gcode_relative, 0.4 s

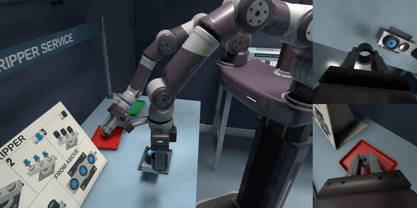R 650 -234 54, 71 34 -62, 43 -90 0, 28. L 519 140 172, 0 0 -100, -33 -94 1, 48. Base. Camera 683 602 638, -27 -83 -49, -95 31 0

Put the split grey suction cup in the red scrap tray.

T1 G91 G1 X0.5 Y0.1 Z-9.3 A0.0 B0.0 C0.0 S0.0
T2 G91 G1 X-0.2 Y0.3 Z0.0 A0.0 B0.0 C0.0 S37.6
